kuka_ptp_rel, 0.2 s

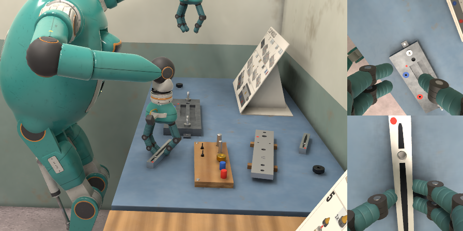R joints 15 87 -10 114 -99 80 49, 360 -443 20, 0 1 -100, -94 34 0, 14, tips 0 -17 144, 12 14 146, -12 14 146. L joints 123 48 -75 94 -68 95 40, 451 38 296, 1 -1 -100, 82 -57 1, 30, tips 0 24 145, 12 -22 147, -12 -22 147. Torso joints 448. Base. Camera 391 -1570 533, 0 94 -34, 100 0 2

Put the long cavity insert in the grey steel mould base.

R: PTP_REL {A1 -0.49, A2 1.52, A3 1.60, A4 0.68, A5 1.75, A6 0.48, A7 0.21}
R: GRIP(0.0)
L: PTP_REL {A1 -0.02, A2 0.09, A3 0.01, A4 0.10, A5 0.01, A6 -0.03, A7 0.01}
L: GRIP(30.0)
